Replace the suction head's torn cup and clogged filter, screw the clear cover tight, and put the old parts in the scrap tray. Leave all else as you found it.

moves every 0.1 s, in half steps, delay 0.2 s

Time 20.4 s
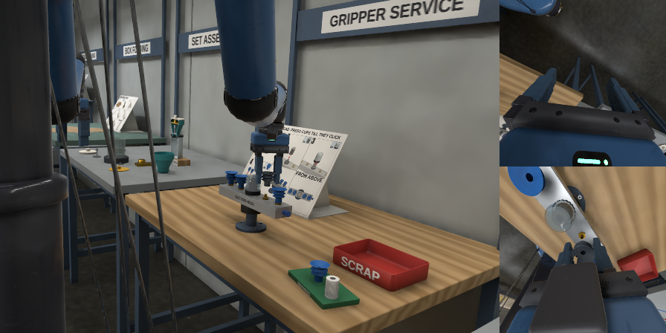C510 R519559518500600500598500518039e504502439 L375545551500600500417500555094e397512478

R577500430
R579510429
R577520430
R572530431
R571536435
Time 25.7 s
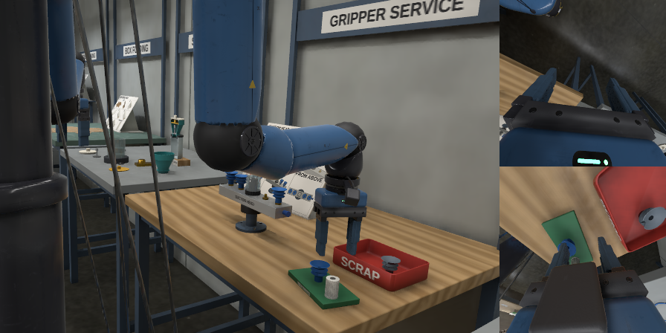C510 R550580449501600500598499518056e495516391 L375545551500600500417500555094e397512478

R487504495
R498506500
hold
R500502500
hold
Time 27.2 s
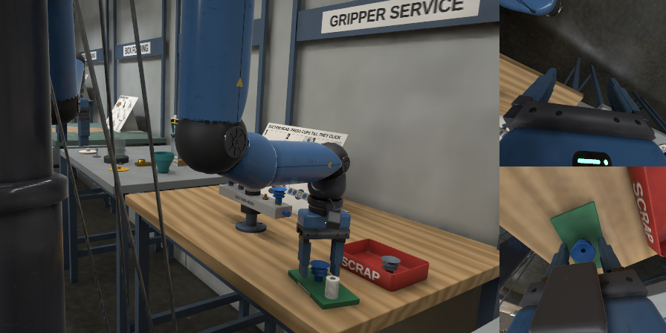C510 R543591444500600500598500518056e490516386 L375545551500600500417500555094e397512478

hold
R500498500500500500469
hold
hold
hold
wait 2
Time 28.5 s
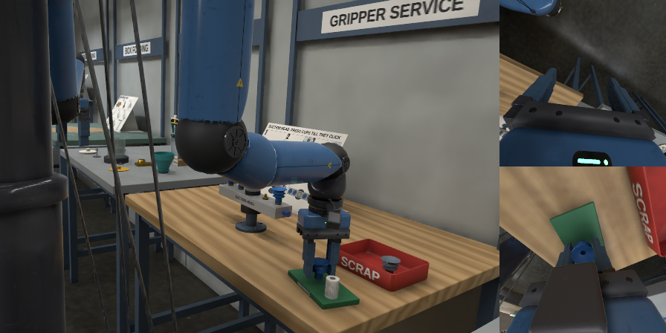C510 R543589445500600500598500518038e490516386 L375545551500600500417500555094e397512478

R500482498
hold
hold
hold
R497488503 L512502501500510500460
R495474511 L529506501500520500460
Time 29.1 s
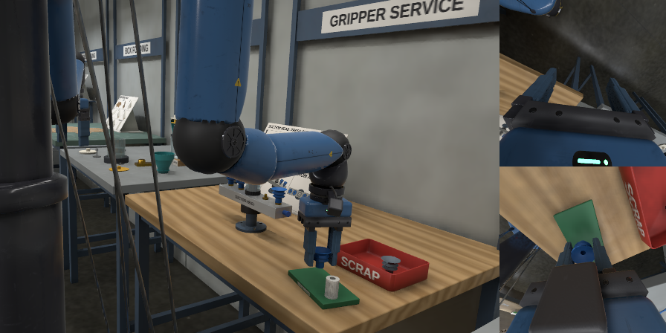C510 R543584444500600500598500518038e490516386 L375545551500600500417500555094e397512478

R490464533 L551506500500524500460
R482458555 L574506502500528500460
R478456573 L590510503500530500471
R474458582 L598512503500530500500
R473460586 L600512504500530500500
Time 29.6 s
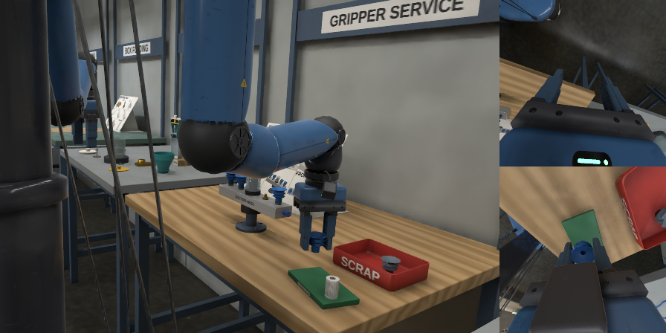C510 R541577451500600500598500518038e492516388 L386546551500600500428500569064e400513476

R470460587 L598512503500530498500
R471458586 L596512503499530498500
R471458586 L598510503499530498500
R470460587 L600510504500530498500
R472466588 L598512503500530500500
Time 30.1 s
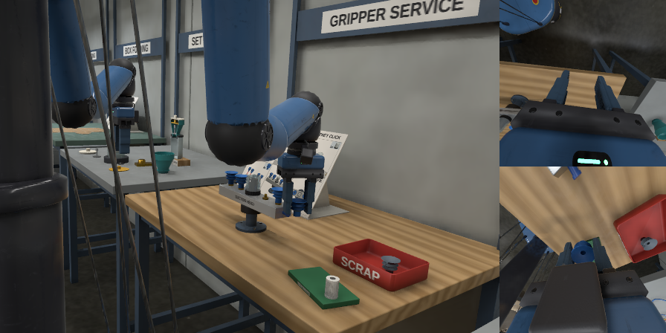C510 R533565475500600499598500518038e500515403 L413550552500600500451500587049e407513476

R472474590 L598512503500532500500
R469482591 L599510506500532498500
R469488593 L598512505500530498500
R469496591 L598510503500530498500
R473510576 L598510503500530498500
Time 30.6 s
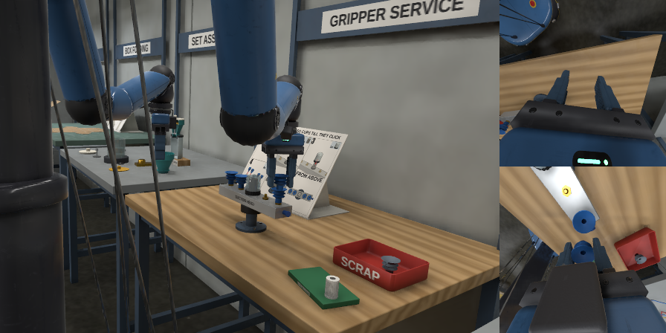C510 R524557500500600499598500518038e504510424 L441553554499600500479500598049e415511480

R482522557 L594510502500530498500
R490524533 L584508502500530500500
R498520510 L570506501500530500500
R500512500 L549504500500526498500
L529502501500520498500
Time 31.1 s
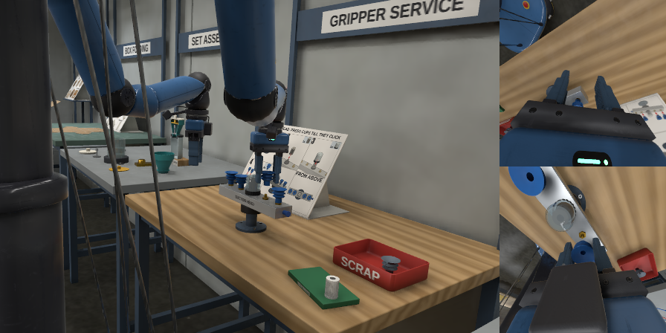C510 R518560519500600499598500518038e504502440 L467556555499600500509500600049e427506487

L510500500500512498500
hold
hold
L500500500
R500502498
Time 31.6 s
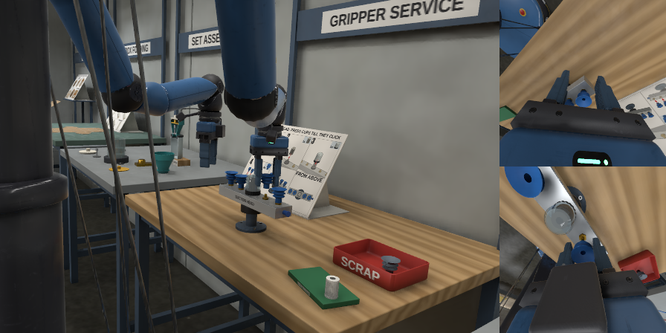C510 R518562519500600500598500518038e504502440 L475557555500600500524500597049e430504489

R500510498
R500518498
R498522500
R498522500
R500522500
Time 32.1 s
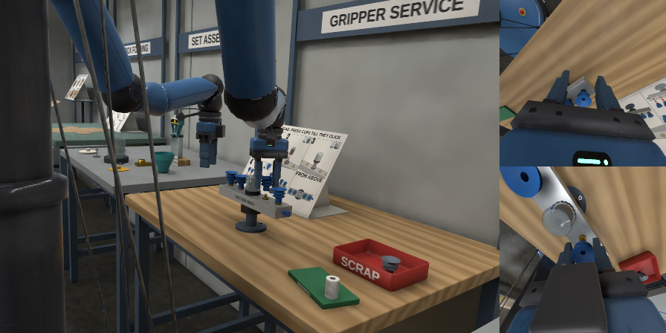C510 R518564518500600500598500518038e504502440 L475557555500600500524500597049e430504489

R500518500
R500510500
hold
hold
hold
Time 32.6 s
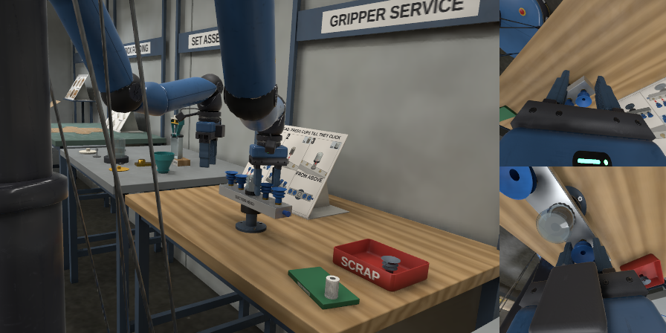C510 R518568519500600500598500518038e504501441 L475557555500600500524500597049e430504489

R500502498
R500498498
R500496500
hold
hold
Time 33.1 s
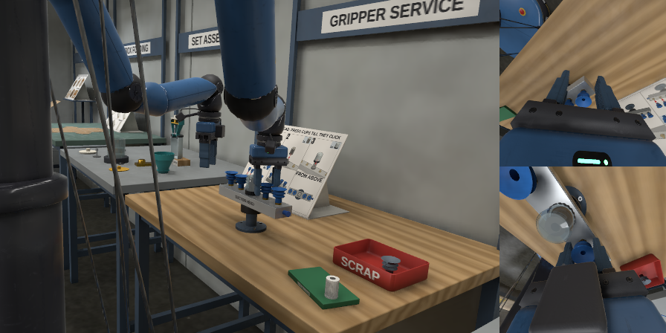C510 R518568519500600500598500518038e504502440 L475557555500600500524500597049e430504489

R500496500500500500516
hold
hold
hold
hold
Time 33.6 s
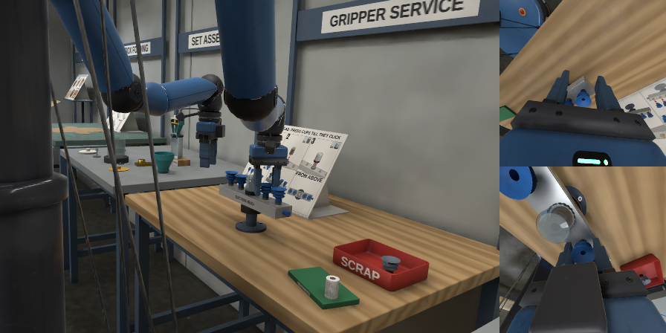C510 R518568519500600500598500518044e504502440 L475557555500600500524500597049e430504489

R499500498
hold
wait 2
R500488500 L500498500500546500500
R500476498 L500498500500592500500
R507462489 L500500500500608500500
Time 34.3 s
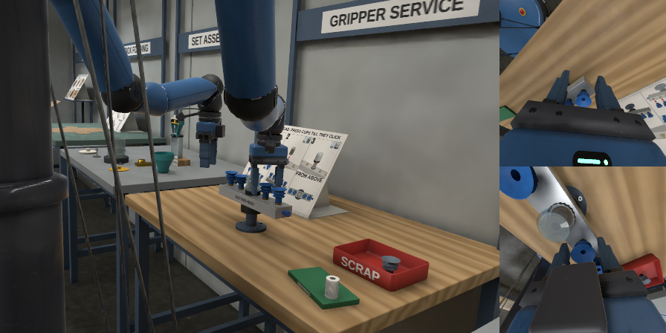C510 R518568519500600500598500518054e504502440 L475557555500600500524500597049e430504489

R514454477 L500500498500602500500
R527464457 L503498495502572500500
R542482438 L510498492502542500500
R551494426 L518496486500534500500
R552498422 L528496480500534500500
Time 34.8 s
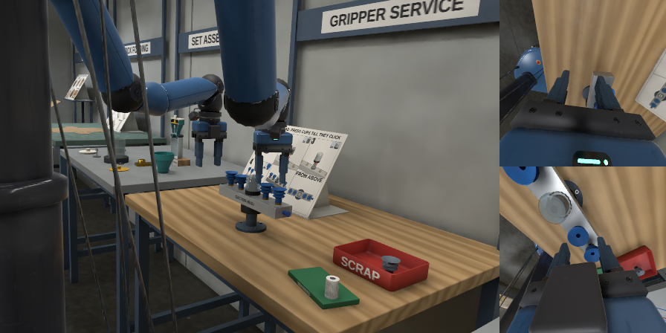C510 R521559514500600500598500518054e504505435 L475557555500600500589500545049e430504489

R552498422 L537496474500534500500
R549498426 L543496469500536500500
R542500436 L548494464500536500500
R535500449 L550494463500536500500
R523500464 L552494463500536500500
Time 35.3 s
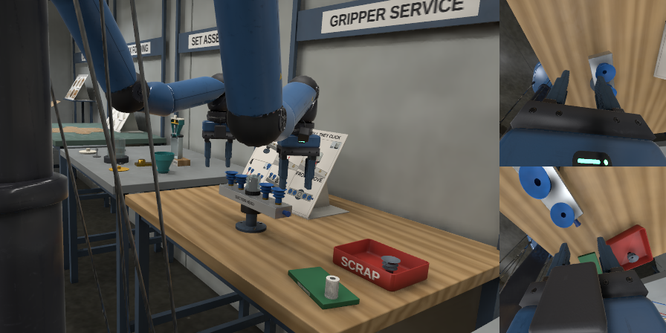C510 R536557493500600501598500518054e506511419 L484556549500600500599500513049e434504487

R513500479 L552496463500536500500
R507500489 L550496465498536500500
L548496464498536500500
L545494468500536498500
L540496473500536498500
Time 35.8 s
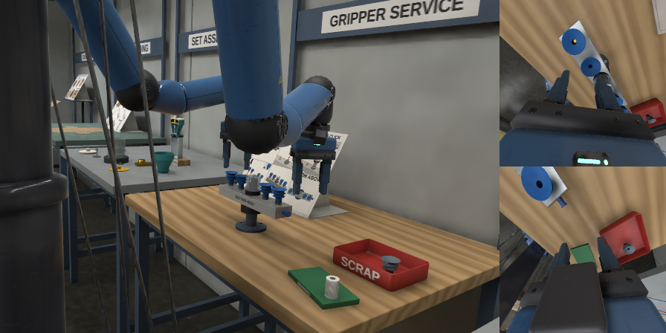C510 R542557484500600500598500518054e506513414 L498555539499600500597501478049e440502484

L530498477500536500500
L523498483500534500500
L517496490500530500500
L510498494500526500500
L503502497498516500500
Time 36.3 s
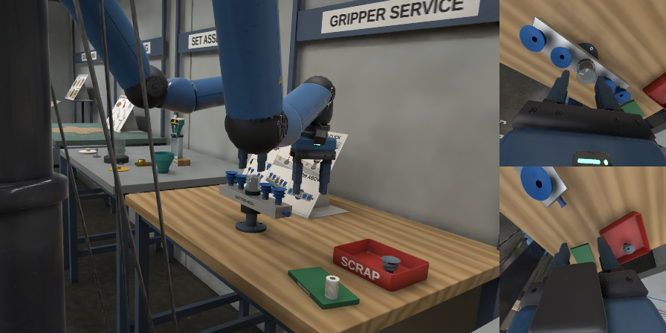C510 R542557484500600500598500518054e506513414 L508554532500600500584500446049e445500482

L500506498
hold
L498502500
hold
hold
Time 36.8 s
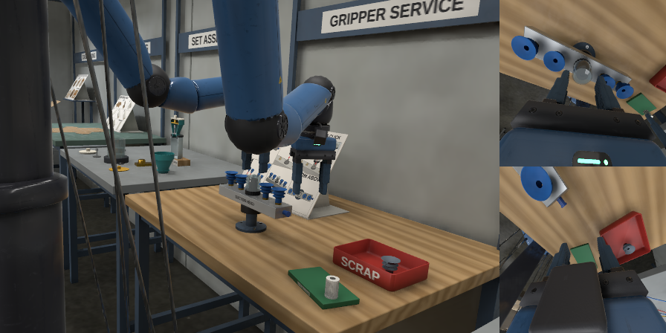C510 R541557484500600500598500518054e506513414 L509555531500600500576500435049e446500483

hold
L500512500
L499524498
L499534498
L500538500
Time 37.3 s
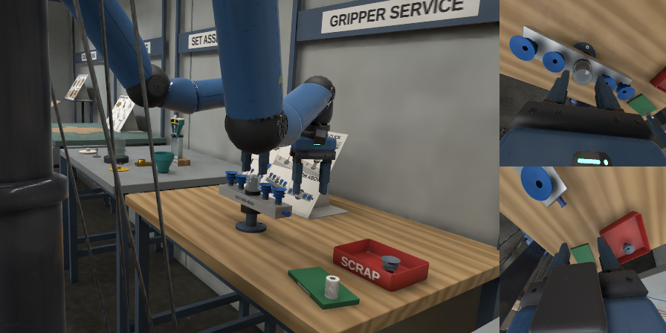C510 R542557484500600500598500518054e506513414 L509557531500600500577500436049e446500483

L500532500
L498522500
hold
L500502500
L500500500502500500481
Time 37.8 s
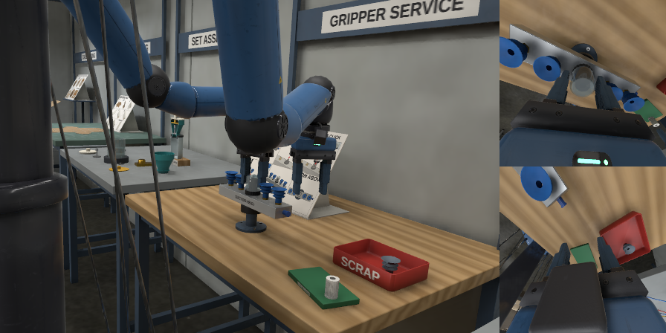C510 R542557484500600500598500518054e506513414 L509565531500600499577500436049e446500482

hold
hold
hold
hold
hold
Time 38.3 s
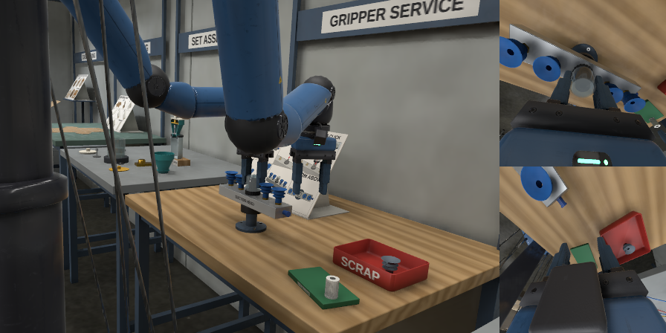C510 R542557484500600500598500518054e506513414 L509565531500600500577500436042e446500482

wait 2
L500498500500454500500
L500498500500406500500
L500498500500392498500
L500498500500392498500
L500498500500390500500
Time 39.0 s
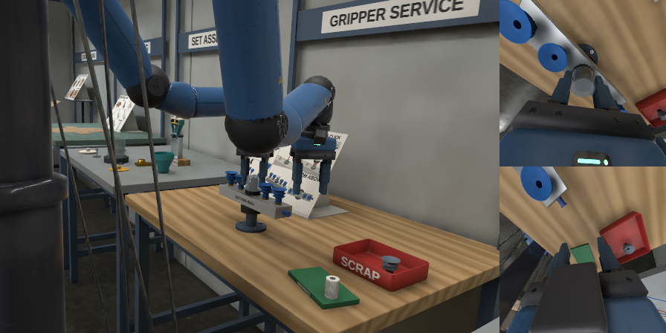C510 R542557484500600500598500518054e506513414 L509565531500600500597500476041e446500482

L500498500500390500500
L500498500500392498500
L500498500500392500500
L500498500500392500500
L500498500500392500500
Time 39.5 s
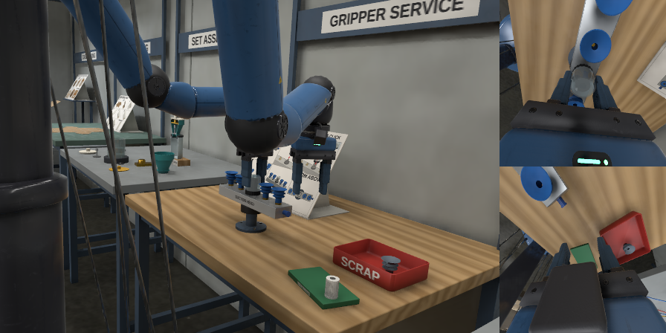C510 R542557484500600500598500518054e506513414 L509565531500600500570500572041e446500482

L500498500500392500500
L500498500502392500500
L500498500500392500500
L500500500500390500500
L500500500500392500500
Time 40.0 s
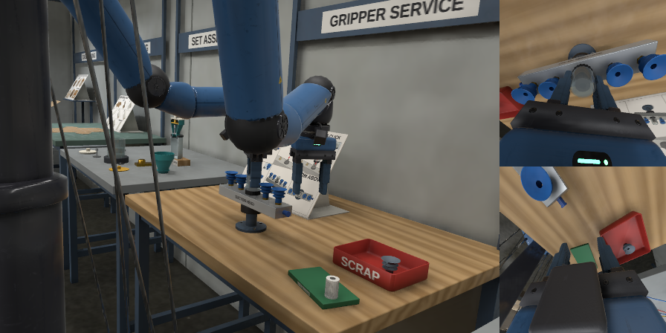C510 R541557484500600500598500518054e506513414 L509565531500600500473500596041e446500482

L500500500500392500500
L500500500500392500500
L500500500500392500500
L500500500500392500500
L500500500500390500500
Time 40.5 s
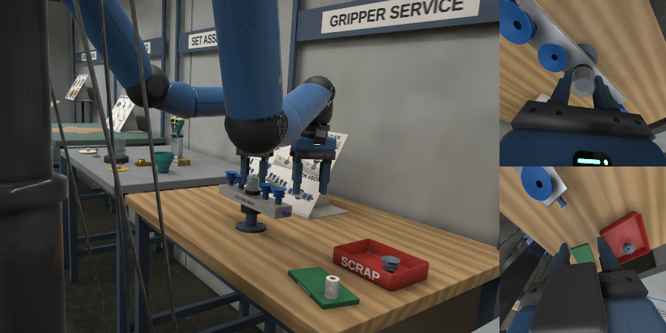C510 R541557484500600500598500518054e506513414 L509565531500600500403500525041e446500482

L500500500500392500500
L500500500500392500500
L500500500500392500500
L500500500500392500500
L500500500500392500500
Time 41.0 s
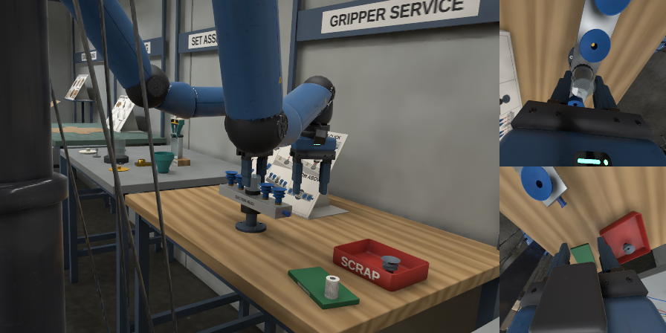C510 R541557484500600500598500518054e506513414 L509565531500600500430500429041e446500482

L500500500500392500500
L500500500500392500500
L500500500500398500500
L500500500500438500500
L500500500500480500500
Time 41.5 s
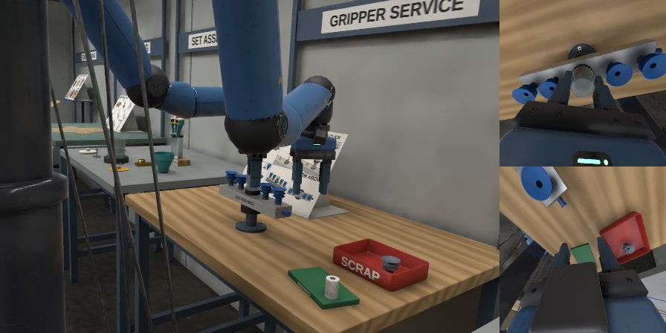C510 R541557484500600500598500518054e506513414 L509565531500600500525500403041e446500482

hold
hold
L500500500500500500515
L500500500500500500507
hold
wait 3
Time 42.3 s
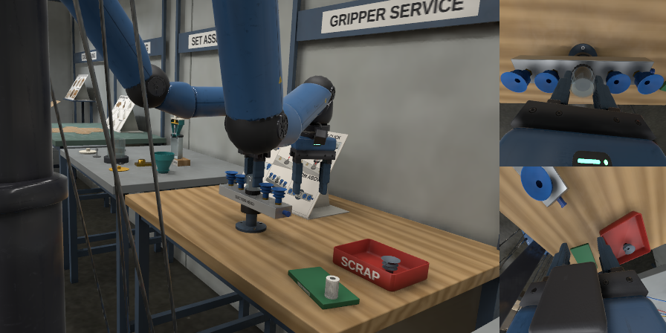C510 R541557484500600500598500518054e506513414 L509565531500600500542500409046e446500482

hold
hold
L500500500500524500500
L500500500500568500500
L500500500500598500500
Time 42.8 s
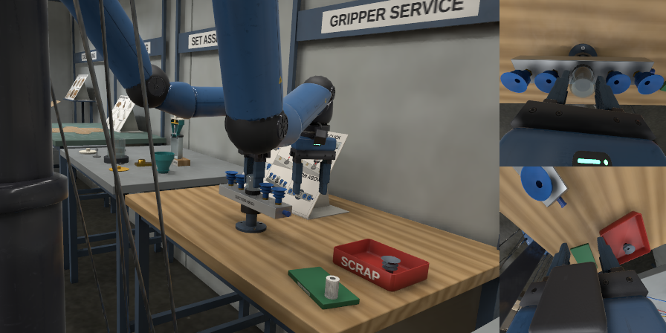C510 R542557484500600500598500518054e506513414 L509565531500600500540500408048e446500482

L500500500500608500500
L500500500500610500500
L498498500500608500500
L499498498500608500500
L500500500500608500500
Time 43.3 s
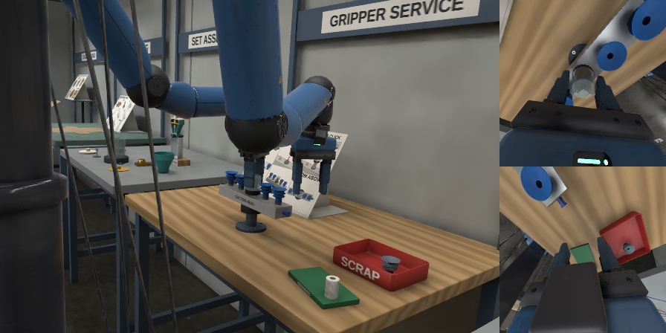C510 R542557484500600500598500518054e506513414 L509565531500600500448500414048e446500482

L500500500500608500500
L500500500500608500500
L500500500500608500500
L500500500500608500500
L500500500500608500500
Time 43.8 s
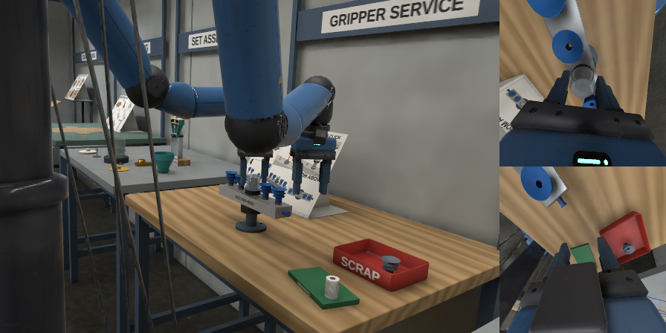C510 R542557484500600500598500518054e506513414 L509565531500600500400500501048e446500482

L500500500500608500500
L500498500500608500500
L500498500500608500500
L500500500500608500500
L499500498502608500500
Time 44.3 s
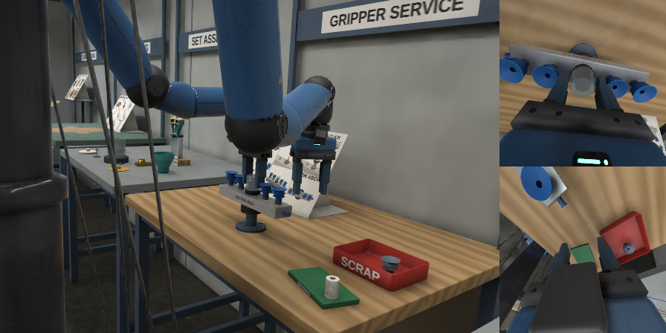C510 R542557484500600500598500518054e506513414 L509565531500600500451500587048e446500482

L499500498502608500500
L500500500500608500500
L500500500500608500500
L500500500500608500500
L500500500500608500500
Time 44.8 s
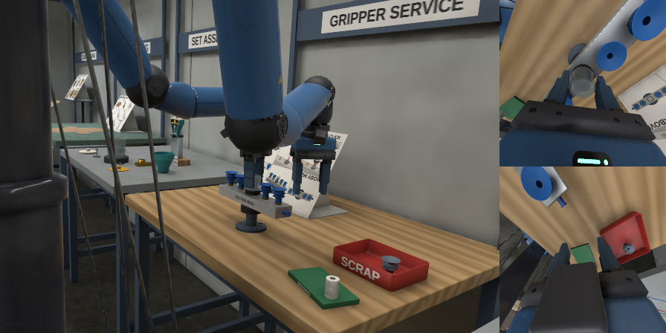C510 R541557484500600500598500518054e506513414 L509565531500600500551500586048e446500482

L500498500500608500500
L500500500502608500500
L500500500502608500500
L498500500500608500500
L498500500500608500500
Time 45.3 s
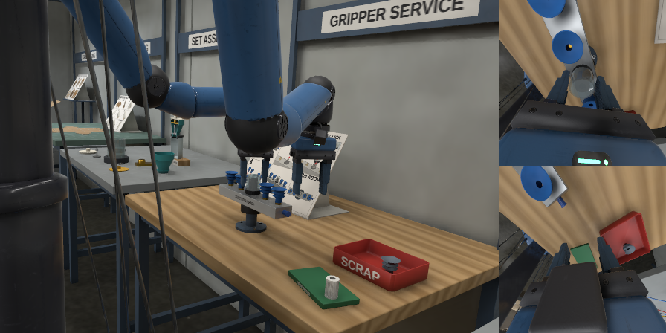C510 R542557484500600500598500518054e506513414 L509565531500600500600500500048e446500482

L500500500500582500500
L500500498500538500500
hold
L500498500
L500498500500500500482
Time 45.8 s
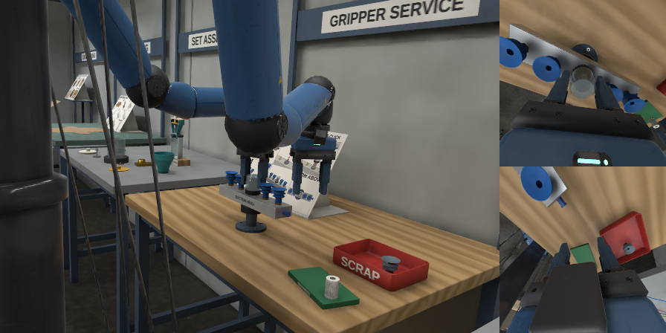C510 R542557484500600500598500518054e506513414 L509566531500600500577500436048e446500482

hold
hold
hold
hold
hold
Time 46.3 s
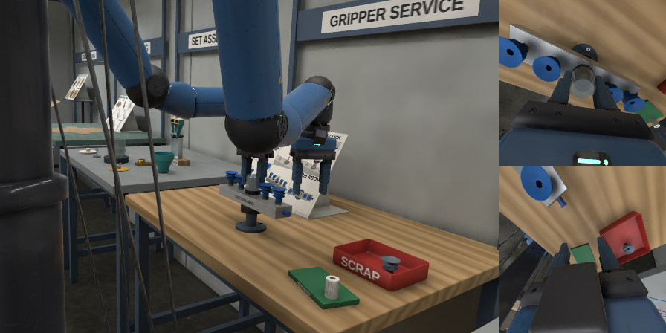C510 R541557484500600500598500518054e506513414 L509565531500600500577500436042e446500482

L500500500500474500500
L500500500500430500500
L500500500500402500500
L500500500500394500500
L500500500500392500500
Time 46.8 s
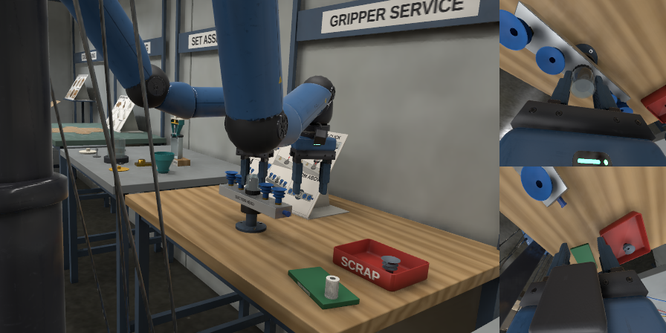C510 R541557484500600500598500518054e506513414 L509565531500600500594500466041e446500482

L500500500500392500500
L500500500500392500500
L500500500500392500500
L500500500500390500500
L500500500500390500500
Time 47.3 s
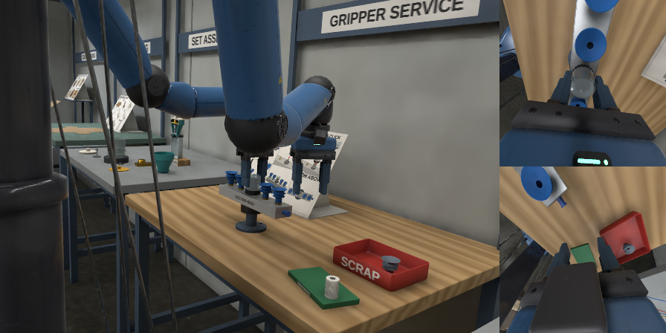C510 R541557484500600500598500518054e506513414 L509565531500600500577500564041e446500482

L500500500500392500500
L500500500500392500500
L500500500500392500500
L500500500500392500500
L500500500500392500500
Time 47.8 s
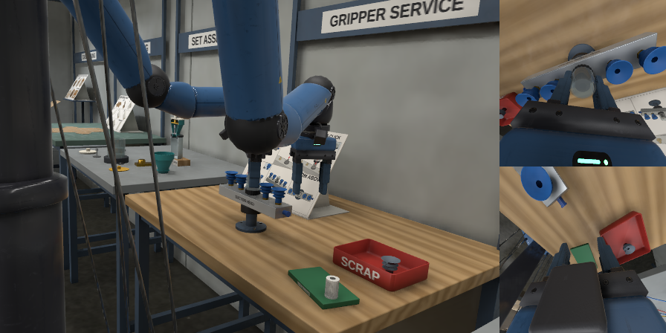C510 R541557484500600500598500518054e506513414 L509565531500600500483500599041e446500482

L500500500500392500500
L500500500500392500500
L500500500500392500500
L500500500500392500500
L500500500500392500500
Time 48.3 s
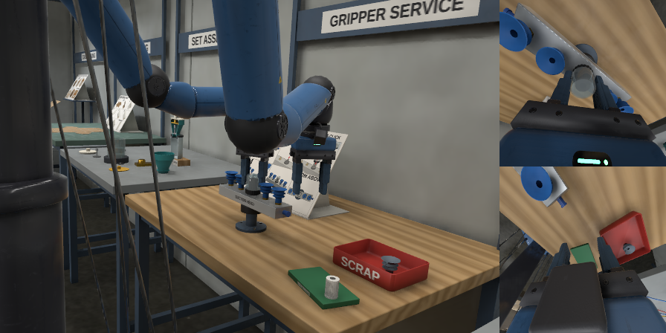C510 R541557484500600500598500518054e506513414 L509565531500600500406500535041e446500482

L500500500500392500500
L500500500500392500500
L500500500500390500500
L500500500500392500500
L500500500500392500500
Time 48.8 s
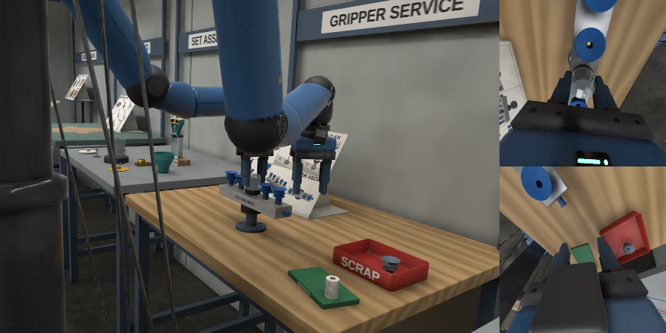C510 R541557484500600500598500518054e506513414 L509565531500600500423500437041e446500482

L500500500500392500500
L500500500500392500500
L500500500500392500500
L500500500500416500500
L500500500500460500500
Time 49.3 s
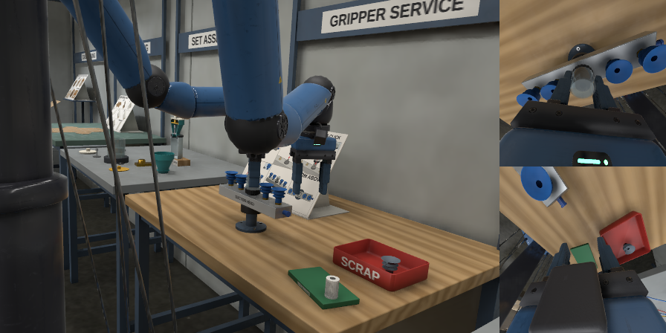C510 R541557484500600500598500518054e506513414 L509565531500600500516500401041e446500482

hold
hold
L500500500500500500514
L500500500500500500507
hold
hold
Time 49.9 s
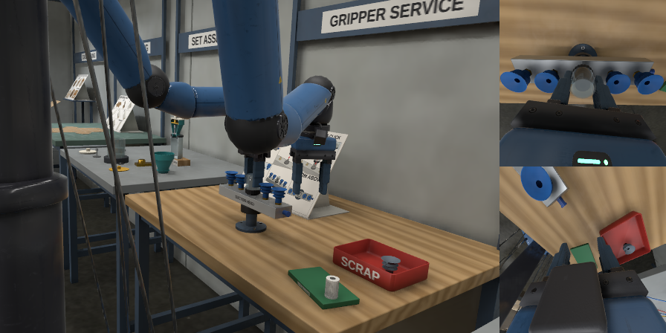C510 R541557484500600500598500518054e506513414 L509565531500600500543500410041e446500482

L500498500500508500500
L500498500500546500500
L500500500500588500500
L500500500500604500500
L500500500500608500500
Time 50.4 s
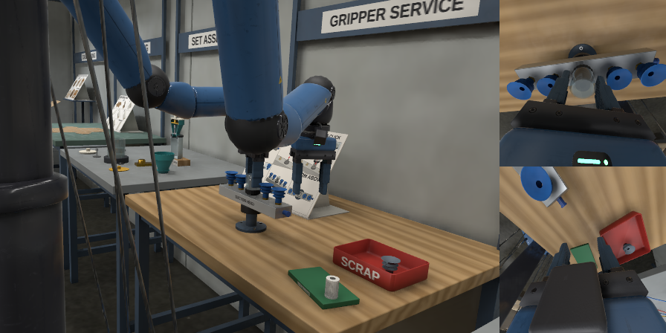C510 R542557484500600500598500518054e506513414 L509565531500600500519500402048e446500482

L500500500500608500500
L500500500500608500500
L498500500500608500500
L499500498500608500500
L500500498500608500500
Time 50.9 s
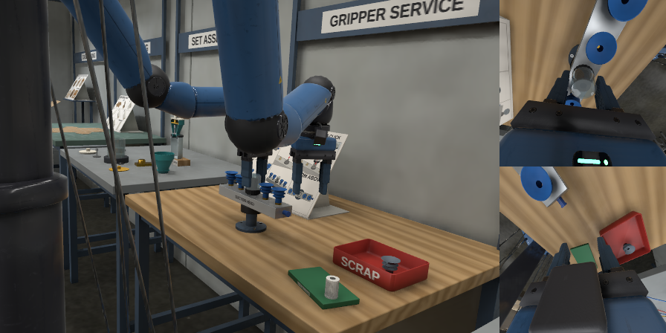C510 R542557484500600500598500518054e506513414 L509565531500600500425500434048e446500482

L500498500500608500500
L500498500500608500500
L500500500500608500500
L500500500500608500500
L500500500500608500500
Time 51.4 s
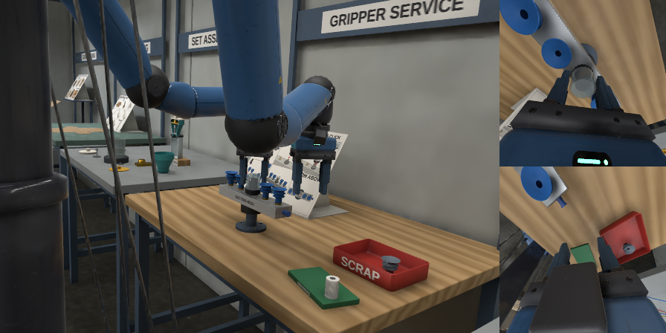C510 R542557484500600500598500518054e506513414 L509565531500600500405500532048e446500482

L500500500500608500500
L500500500500608500500
L498500500500608500500
L498500500502608500500
L500500500502608500500
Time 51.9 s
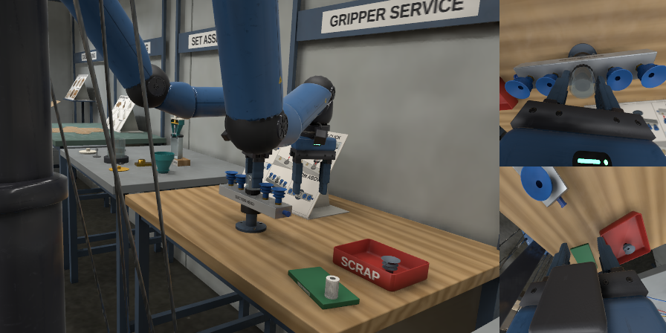C510 R542557484500600500598500518054e506513414 L509565531500600500480500598048e446500482

L500498500500608500500
L500498500500608500500
L500500500500608500500
L500500498500608500500
L500500500500608500500
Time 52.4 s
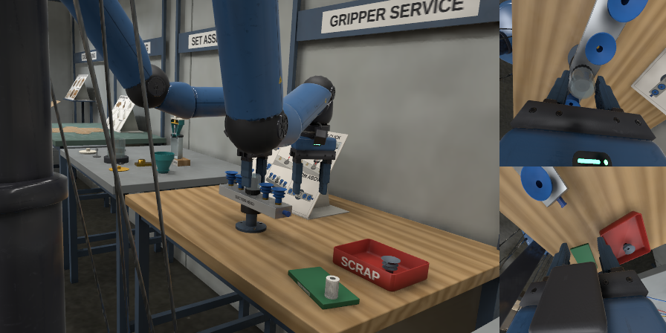C510 R542557484500600500598500518054e506513414 L509565531500600500574500567048e446500482

L500500500500608500500
L500500500500608500500
L498500500500608500500
L498500500500600500500
L500500500500562500500
